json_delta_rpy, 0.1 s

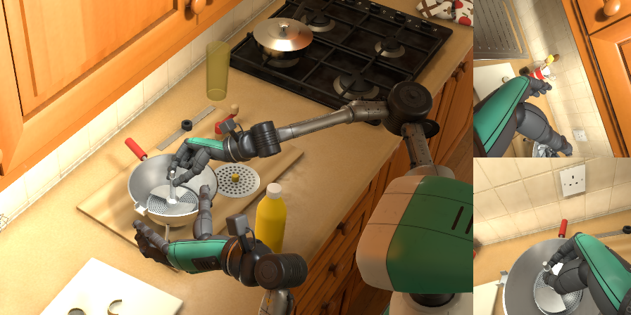R 623 -251 127, 50 58 -65, 75 -66 -1, 2, tips 15 35 124, 16 57 125, 7 46 63, -10 43 55, -22 41 51. L 510 105 415, 56 -83 -5, -74 -53 41, 96, tips 15 12 123, 21 -106 124, 4 -106 125, -13 -107 122, -28 -104 102. Base. Camera 240 917 1307, 15 -72 -67, -97 -25 5

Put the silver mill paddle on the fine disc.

{"right": {"grip": 0.05, "thumb": {"thumb_x": 0.1, "thumb_y": -2.3, "thumb_z": 0.2}, "index": {"index_x": -0.2, "index_y": 2.6, "index_z": 0.3}}}
